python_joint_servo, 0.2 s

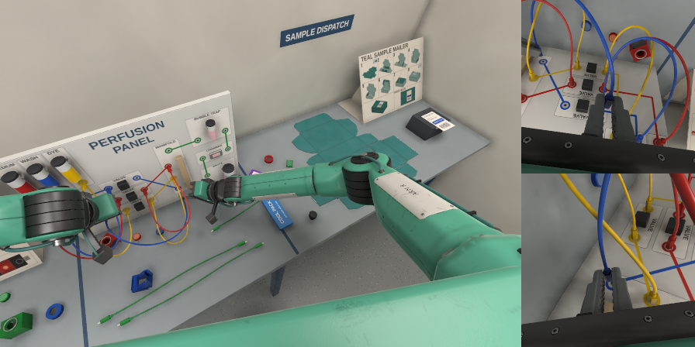R joints 60 11 -104 69 -137 -1 -87, 625 168 70, 33 84 -43, -18 50 85, 10. L joints 98 65 -122 137 -139 76 -76, 474 314 242, 49 18 -85, -34 94 0, 10. Torso joints 774. Base. Camera 130 -11 759, 62 -10 -78, -17 -99 0
right.servo_j([1.052, 0.185, -1.808, 1.211, -2.388, -0.020, -1.523])
right.gripper.move(0.010)
left.servo_j([1.707, 1.133, -2.132, 2.395, -2.432, 1.325, -1.334])
left.gripper.move(0.010)
torso.move(0.774)
base.move(0.000, 0.000, 0.000)

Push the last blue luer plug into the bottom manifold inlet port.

right.servo_j([1.091, 0.153, -1.865, 1.164, -2.359, -0.064, -1.489])
right.gripper.move(0.000)
left.gripper.move(0.000)
base.move(0.000, 0.000, -0.001)
